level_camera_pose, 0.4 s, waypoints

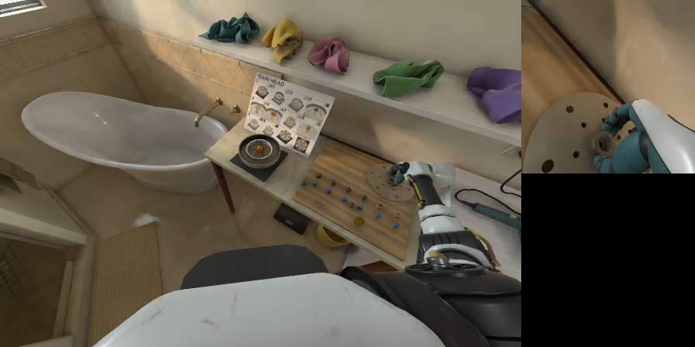R 601 676 427, 0 100 0, 32 0 95, 35, tips 15 21 124, 24 71 126, 6 72 125, -10 41 66, -22 39 60. Base. Head -6 56. Camera 1549, 0 83 57, 100 0 0
R650669357500600500532500595035t500500500i500500500m500500500r500500500l500500500 B500500500 E500500

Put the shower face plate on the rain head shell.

R650669357500600500532500595015t501518496i499489498m500491498r500500498l501500498
